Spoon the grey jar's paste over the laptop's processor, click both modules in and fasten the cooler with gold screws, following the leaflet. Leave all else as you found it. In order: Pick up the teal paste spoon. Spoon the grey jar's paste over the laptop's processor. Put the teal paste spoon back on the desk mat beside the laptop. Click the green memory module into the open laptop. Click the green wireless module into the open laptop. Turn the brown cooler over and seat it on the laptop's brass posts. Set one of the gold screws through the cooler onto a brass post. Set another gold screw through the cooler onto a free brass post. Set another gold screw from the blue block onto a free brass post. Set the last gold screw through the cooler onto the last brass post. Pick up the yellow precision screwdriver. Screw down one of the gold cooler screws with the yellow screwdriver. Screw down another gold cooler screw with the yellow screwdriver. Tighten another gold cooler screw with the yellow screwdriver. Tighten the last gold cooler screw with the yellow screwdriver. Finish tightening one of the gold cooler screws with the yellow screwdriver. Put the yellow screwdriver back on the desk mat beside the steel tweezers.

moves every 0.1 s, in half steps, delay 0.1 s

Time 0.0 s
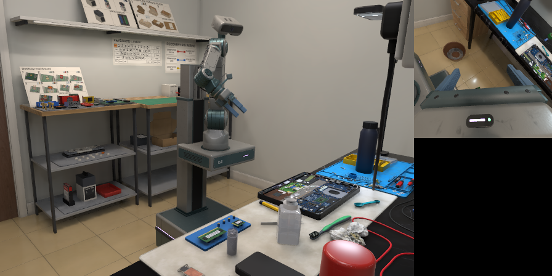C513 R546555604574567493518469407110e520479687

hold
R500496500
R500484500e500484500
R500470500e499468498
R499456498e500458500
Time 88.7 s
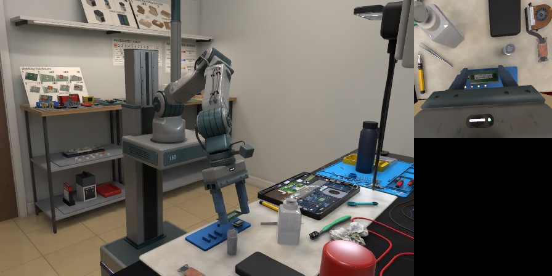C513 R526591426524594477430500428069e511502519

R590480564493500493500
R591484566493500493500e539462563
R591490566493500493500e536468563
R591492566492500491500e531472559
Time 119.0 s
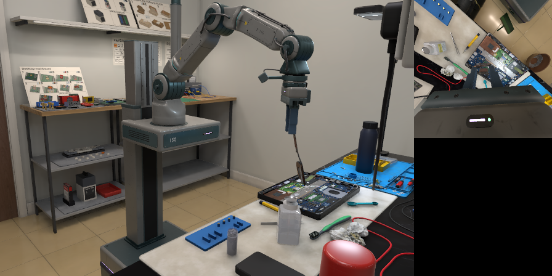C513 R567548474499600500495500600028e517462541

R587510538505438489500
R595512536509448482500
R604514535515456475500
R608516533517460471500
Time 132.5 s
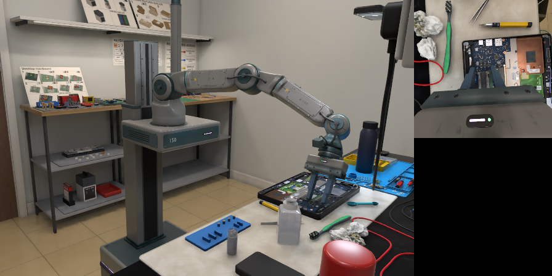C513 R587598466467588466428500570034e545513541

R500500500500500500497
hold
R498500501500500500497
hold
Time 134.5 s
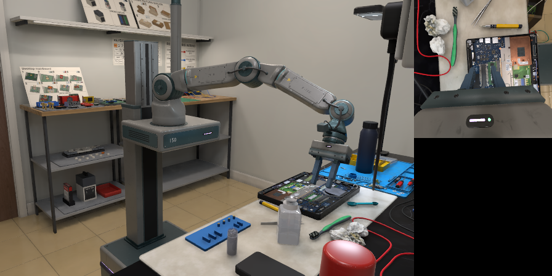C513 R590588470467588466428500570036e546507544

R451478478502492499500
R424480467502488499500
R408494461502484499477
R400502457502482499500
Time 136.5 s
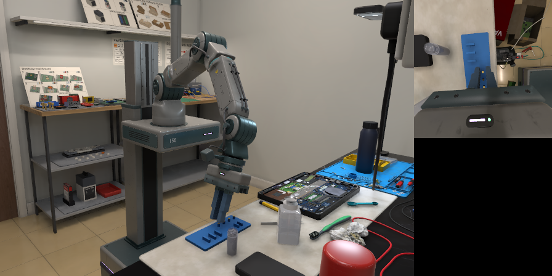C513 R512597432476594476429500570013e507489515

hold
hold
R500508500
R501514497
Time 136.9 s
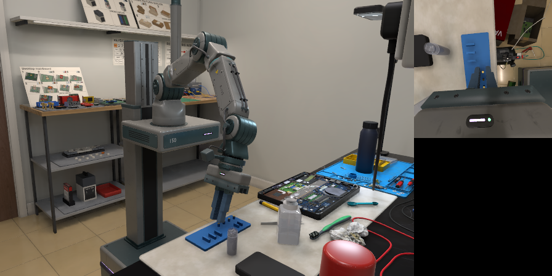C513 R512597432476594476429500570013e507489515

R501518497
R499514498
R500512500
R500508500
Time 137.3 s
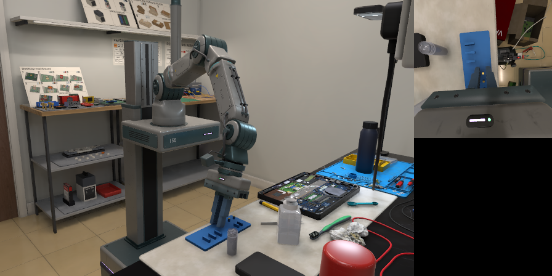C513 R512600431476594476429500570013e508491514

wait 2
R500502500
R500494500e503492501
R500488500e503486501
R500488500
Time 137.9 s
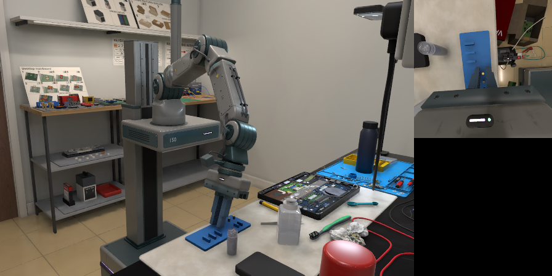C513 R512600431476594476429500570013e508491513

hold
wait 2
R500498500
R500498500
hold
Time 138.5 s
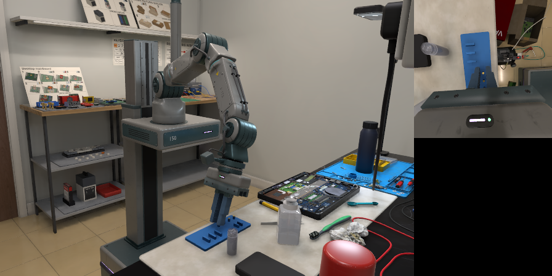C513 R512599431476594476429500570013e508490514

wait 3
R500502500
hold
hold
R500500500
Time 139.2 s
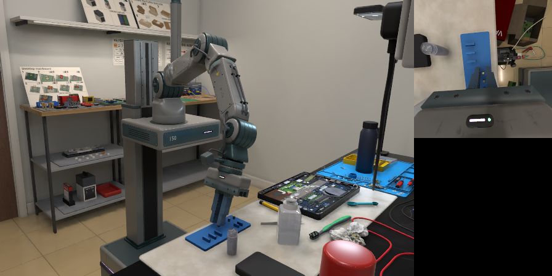C513 R512599431476594476429500570013e508490514

hold
hold
hold
R500498500
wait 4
R500502500
hold
R500502500
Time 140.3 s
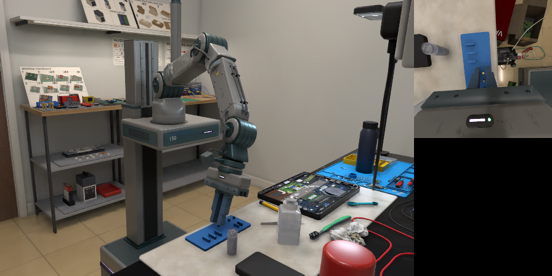C513 R512599431476594476429500570013e508490514

hold
hold
R500500500500500500497
hold
R500500500500500500497
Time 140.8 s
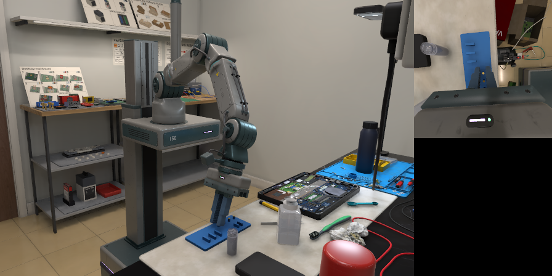C513 R512599431476594476429500570009e508490513

hold
hold
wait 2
R500500500500500500496
R500500500500500500497
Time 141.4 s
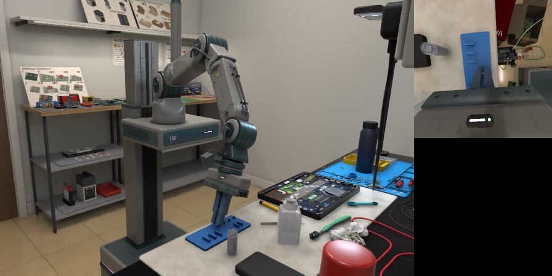C513 R512599431476594476429500570005e508490513

hold
R500500500500500500509
hold
hold
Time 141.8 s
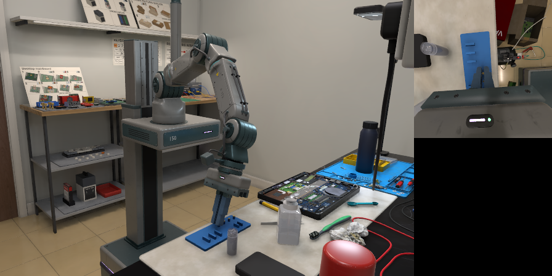C513 R512599431476594476429500570005e508490513

R500500500500500500509
hold
hold
R500498500
R500494500
R500492500e500492500
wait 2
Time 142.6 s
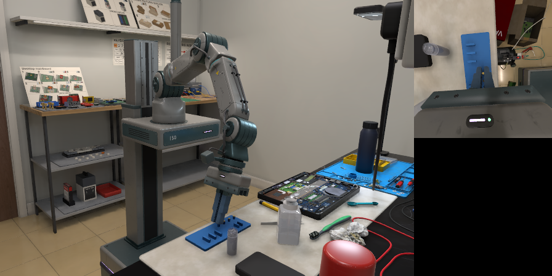C513 R512598431476594476429500570005e508489514

hold
R500498500
hold
R501498502
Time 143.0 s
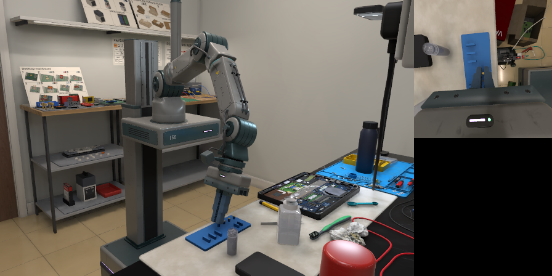C513 R512598431476594476429500570005e508489513

R508486504500496500500
R518470509498488501500
R536468517498478501500
R553478524498470501500
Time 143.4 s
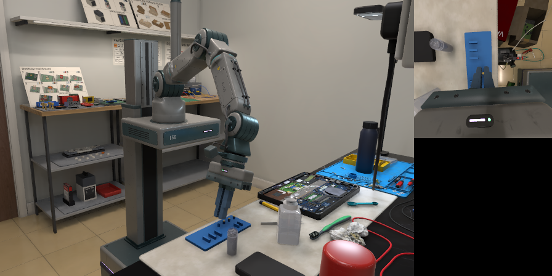C513 R514594432477594474424500566005e508486515

R561488529497464502500
R564488529496462501500
R564486529496462501500
R564488529497464502500
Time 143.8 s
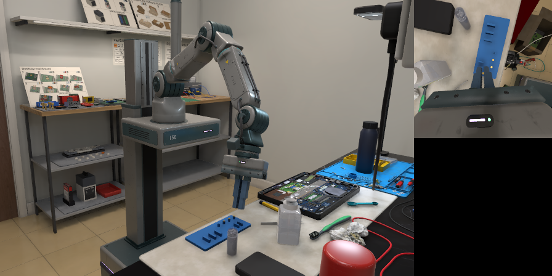C513 R527591438484593467410501544005e512480520

R562490530497464502500
R564490529497462499500
R562492530497462499500
R564494529497462502500
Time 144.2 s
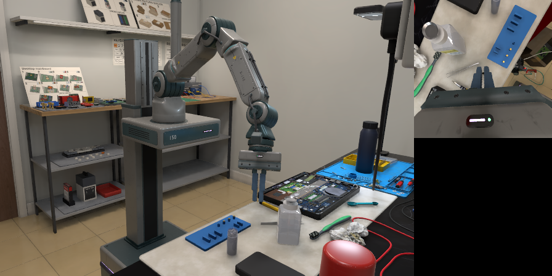C513 R541589444494592461402501518005e514476525

R565498531498462501500
R563498532500464500500
R560500531501464502500
R563502532503462501500
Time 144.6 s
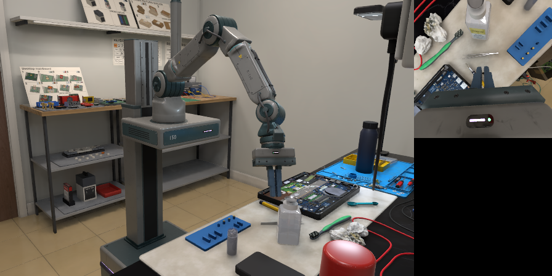C513 R554588451503592460400500491005e516474527

R563504532503462501500
R560504531503464501500
R561506533503464501500
R563508532503462501500
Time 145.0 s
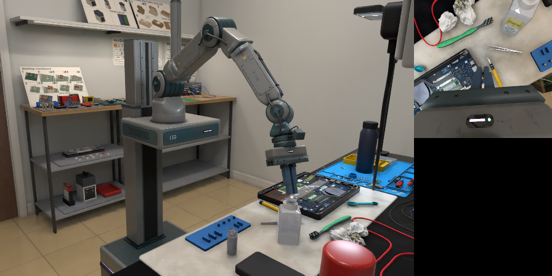C513 R567589458513593465407499464005e515475526

R561510533503462501500e502520489
R561508533503464501500e505522489
R559508532503464501500e503524486
R550510526503468501500
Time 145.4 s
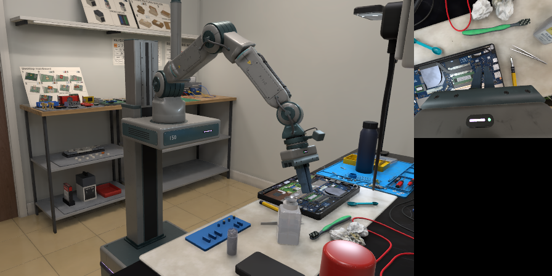C513 R581591465521594471420499440005e516479524

R535518519503478501500
R520528511500488500500
R508524504500496500500
hold
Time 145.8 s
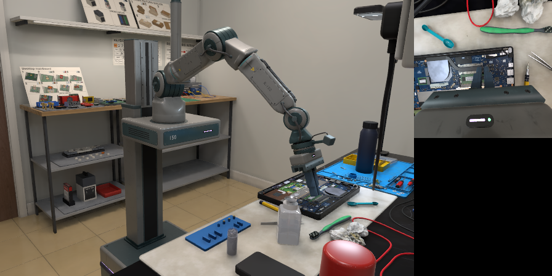C513 R587596468524594476430500429005e516484521

hold
R499500503
R501504504
hold
hold
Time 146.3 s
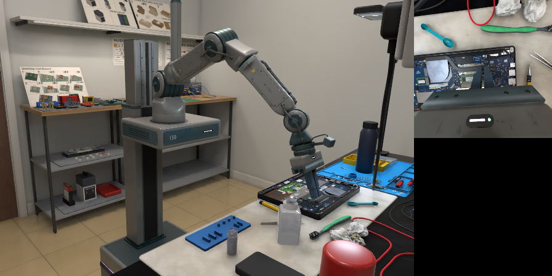C513 R587596469524594476429500429005e517485521

hold
R499500498
R499502498
hold
hold
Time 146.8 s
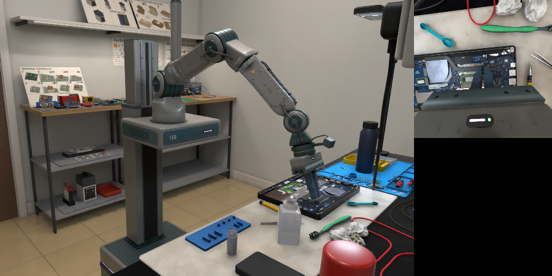C513 R587597468524594476429500429005e517485521

hold
R500504500
R500508500e500508500
R500512500e500512500
hold
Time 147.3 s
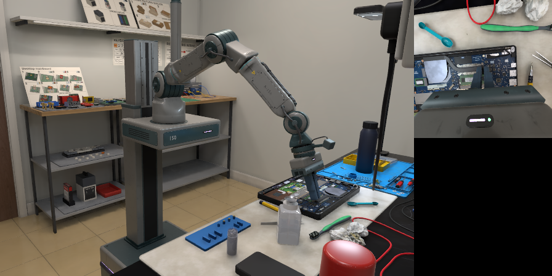C513 R587598468524594476429500429005e517486521

hold
R500500500500500500509
hold
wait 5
R500500500500500500510
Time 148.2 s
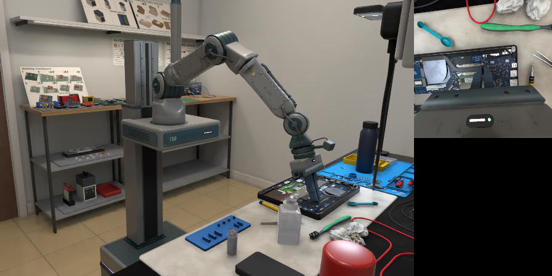C513 R587599468524594476429500429005e517487521

R500500500500500500505
hold
hold
hold
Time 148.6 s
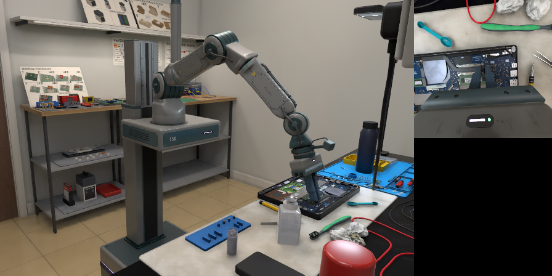C513 R587599468524594476429500429010e517487521

hold
R498486501500500500505
R498474501
R500478500
hold
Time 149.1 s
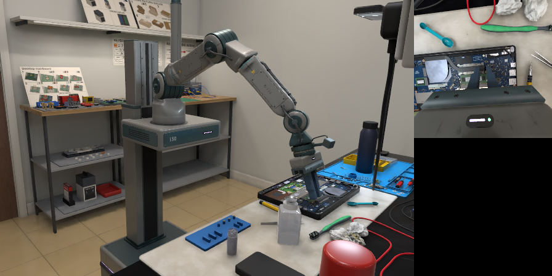C513 R587596469524594476429500429015e517485521

hold
R500500500
hold
hold
R499496498502516499500
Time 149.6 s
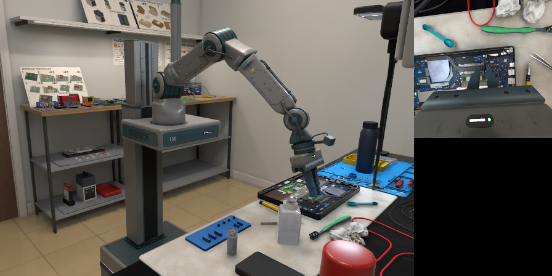C513 R587595468524594476429500429015e516485521

R498494497503536501500
R498494497503550501500
R496500498503560501495
R493502497504564499500
